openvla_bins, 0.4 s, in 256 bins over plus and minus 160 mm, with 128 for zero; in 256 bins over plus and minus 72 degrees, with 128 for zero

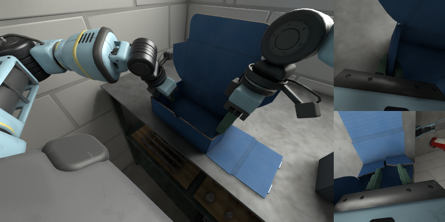R 157 34 343, -18 69 70, -70 41 -59, 44. L 12 -52 507, 35 39 85, 69 51 -52, 15. Base. Head 37 44. Camera 341, 0 -72 -70

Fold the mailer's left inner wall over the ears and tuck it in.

128 128 128 128 127 128 103 128 125 125 128 128 128 35 128 128 128 128 128
